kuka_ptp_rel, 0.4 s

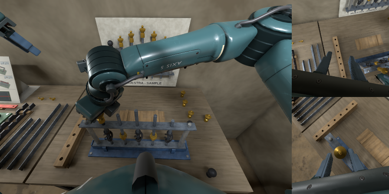R joints 107 3 -93 110 -97 65 53, 340 148 278, 25 39 -89, 85 -52 1, 42. L joints 123 70 -94 93 -77 91 -1, 487 376 424, 39 -19 -90, -45 -89 -1, 44. Torso joints 431. Base. Head 0 43. Camera 112 0 564, 73 0 -69, 0 -100 0

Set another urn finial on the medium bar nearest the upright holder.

R: PTP_REL {A1 1.98, A2 13.38, A3 4.25, A4 6.32, A5 6.66, A6 3.26, A7 -6.76}
L: PTP_REL {A1 -0.05, A2 -0.04, A3 -0.02, A4 -0.10, A5 0.00, A6 -0.03, A7 -0.06}
